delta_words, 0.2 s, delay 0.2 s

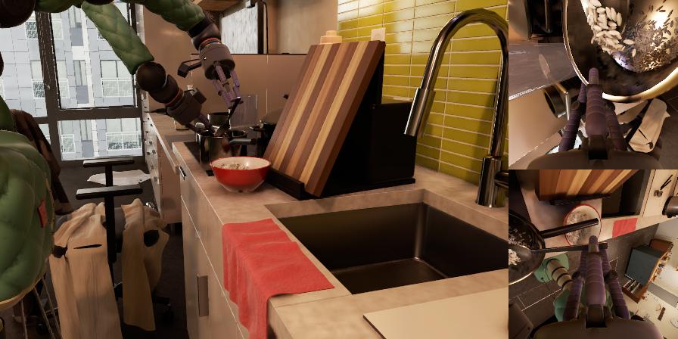R -52 88 1067, 37 76 -53, 68 -61 -40, 20. L -120 200 1236, 61 68 40, -12 58 -81, 14. Camera 1205, 0 24 97, 100 0 0

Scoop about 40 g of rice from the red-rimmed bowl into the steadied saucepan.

R left 2 up 26 away 28 tipnear 15 ccw 5 tipright 11 close 19 L right 1 down 1 away 1 tipaway 1 close 7
